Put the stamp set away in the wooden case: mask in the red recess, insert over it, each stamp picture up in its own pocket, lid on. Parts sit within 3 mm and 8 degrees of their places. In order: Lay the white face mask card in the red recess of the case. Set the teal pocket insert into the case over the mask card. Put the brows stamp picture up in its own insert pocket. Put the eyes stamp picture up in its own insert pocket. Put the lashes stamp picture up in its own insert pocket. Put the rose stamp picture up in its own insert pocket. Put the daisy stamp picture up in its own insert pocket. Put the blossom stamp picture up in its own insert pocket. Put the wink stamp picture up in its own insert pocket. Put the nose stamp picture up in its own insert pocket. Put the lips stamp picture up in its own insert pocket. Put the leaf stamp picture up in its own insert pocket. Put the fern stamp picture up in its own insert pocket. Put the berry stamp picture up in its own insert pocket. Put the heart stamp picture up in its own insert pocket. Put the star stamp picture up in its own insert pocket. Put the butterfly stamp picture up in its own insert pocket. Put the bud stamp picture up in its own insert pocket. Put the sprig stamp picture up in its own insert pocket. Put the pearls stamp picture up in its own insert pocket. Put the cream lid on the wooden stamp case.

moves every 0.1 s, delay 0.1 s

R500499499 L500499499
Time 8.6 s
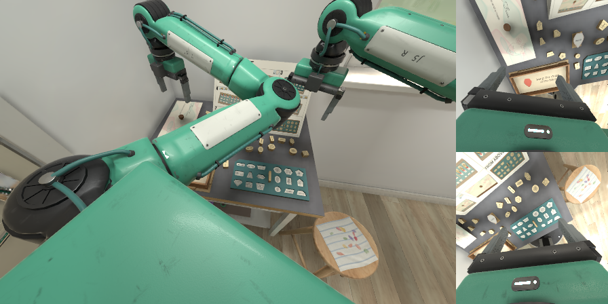C553 R558581352501600500583499444110e615539280 L454590383499600499583500444110e529564337 E534552

L499498499
L497496499500499501500e500493500
R500499498 L491488498501498503500e501488500
L484478498502496505500
L476465497502493508500
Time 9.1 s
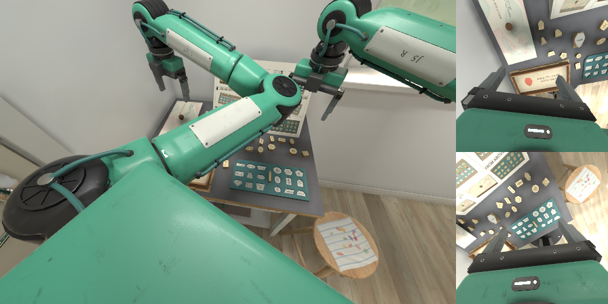C553 R558581352501600500583499444110e615539280 L451586383496600500584503446110e528560338 E534552

L471454495503491510500
L470447492503490512500e487492514
L473442490504489513500e486493514
L478441488504489513500e489488510
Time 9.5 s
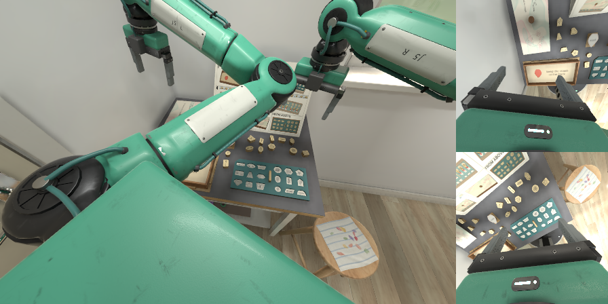C553 R558581352501600500583499444110e615539280 L438563381478598503589521460110e522555343 E534552

L482439485505489512500e492482506
L488438483505490512500e495479502
L492438481506490512500
L497438479506490512500
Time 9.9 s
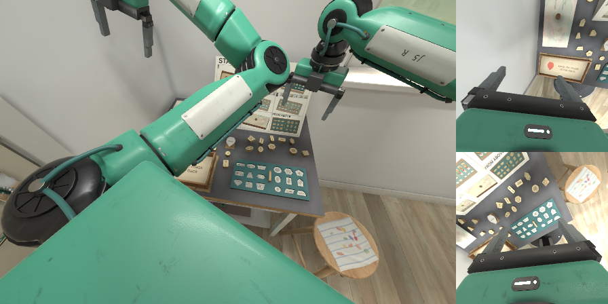C553 R558581352501600500583499444110e615539280 L433540375463593505589537474110e520546345 E534552

L501440477506490512500
L505440475507490511500
L508441473507491511500
L511443471507491511500
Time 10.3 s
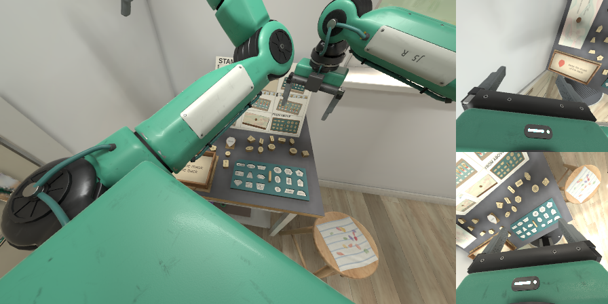C553 R558581352501600500583499444110e615539280 L434514366447584507584554492110e519537343 E534552

L514445469508491510500
L517447467508492510500
L519449464508492509500
L521451463509492509500
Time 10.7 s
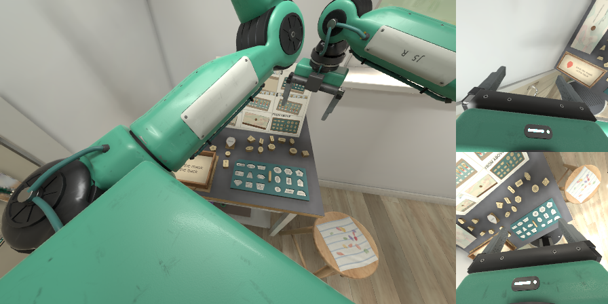C553 R558581352501600500583499444110e615539280 L440491353434574509575566508110e521529338 E534552

L522453461509492509500
L523456459509492508500
L524459458510492508500
L525462456510492508500e501488491
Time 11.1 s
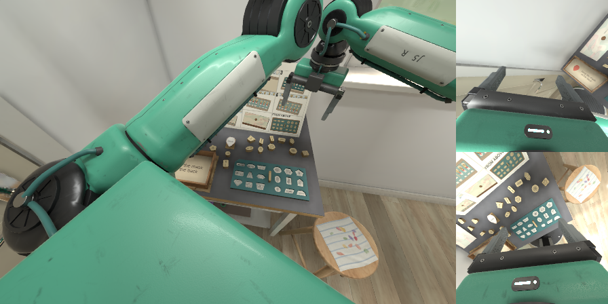C553 R558581352501600500583499444110e615539280 L450471336424564511564572527110e523522331 E534552

L525465456510492507500e495488498
L521472460509493505500e496488497
L517478467507494504500
L511486477504496503500
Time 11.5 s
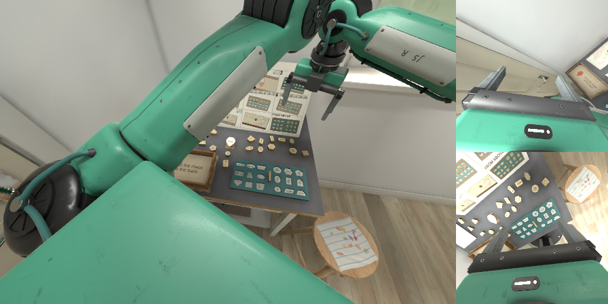C553 R558581352501600500583499444110e615539280 L460458319417555510553573543110e522516329 E534552

L506493487502498502500
L502497495
hold
hold
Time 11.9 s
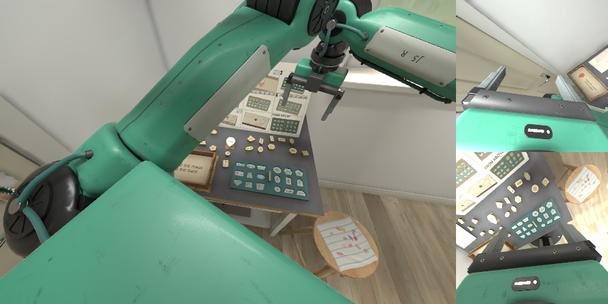C553 R558581352501600500583499444110e615539280 L463455315415552510550573547110e523515327 E534552

L498500498
hold
B500500503
B501500511
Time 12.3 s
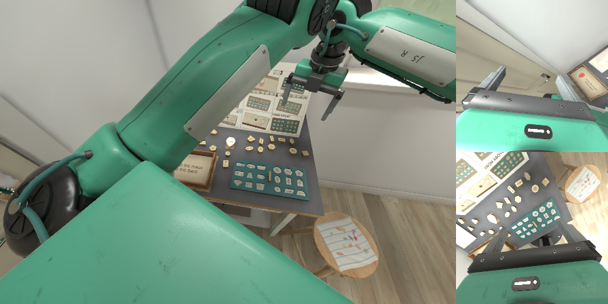C553 R558581352501600500583499444110e615539281 L463455314415552510550573547110e522515327 E534552

B503500523
B504500534
B505500544
B506500554
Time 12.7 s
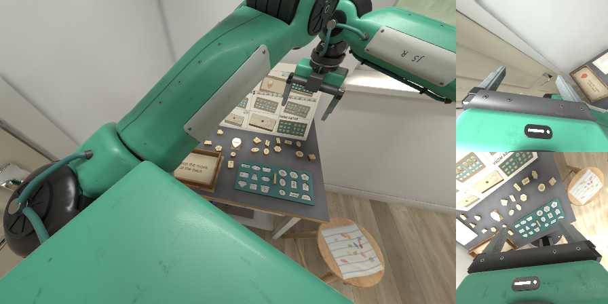C553 R558581353500600500583500444110e614540283 L463455314415552510550573547110e521515328 E534552

B507501562
B507501569
B508501574
B509500578
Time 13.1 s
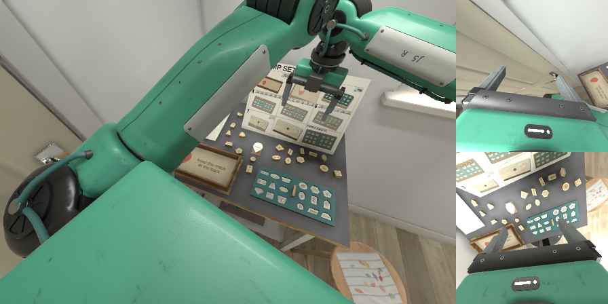C553 R558581352501600500583499444110e613539284 L463455314415552509550573547110e520515329 E534552

B509500578
B508501580
L499499498501500500500 B508501578
B508501573
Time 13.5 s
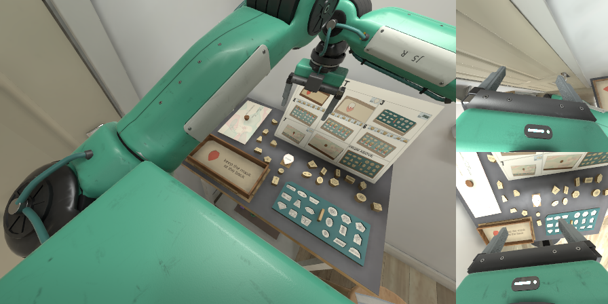C553 R558581352501600500583499444110e615539280 L463455314415552510550573547110e523515327 E534552

B508500569
B507500563
B506500554
B505501545
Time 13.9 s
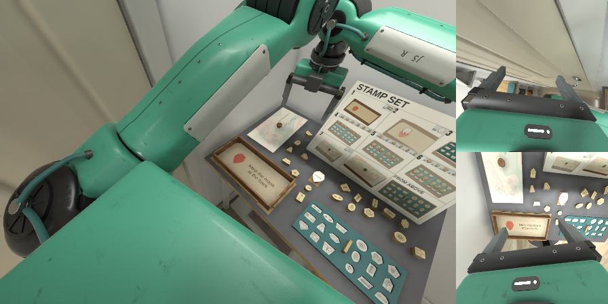C553 R558581352501600500583499444110e614539283 L463455314415552510550573547110e521515328 E534552

B503500534
B502500524
L501499497 B501500512
hold
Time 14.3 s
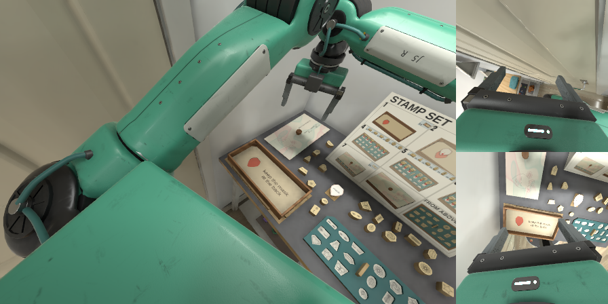C553 R558581352501600500583499444110e615539280 L463455314415552510550572547110e523515327 E534552

hold
hold
hold
hold
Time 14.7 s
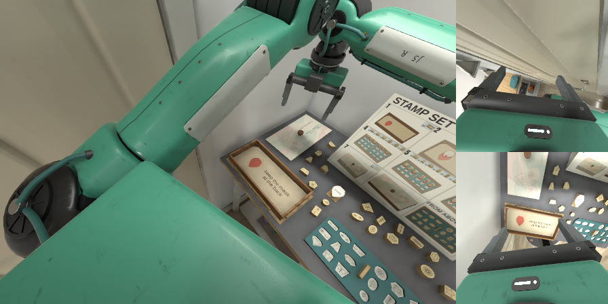C553 R558581352501600500583499444110e615539280 L463455314415552510550573547110e523515327 E534552

E490500
E466500
E432500
E400500
E379500
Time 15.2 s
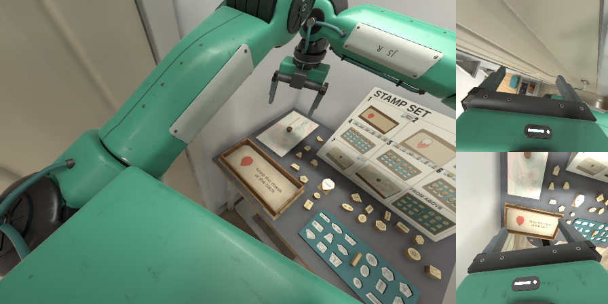C553 R537581360501600500591499459110e605539299 L450455307415552495541573555110e507515330 E524552

E374500
E386500
E413500
hold
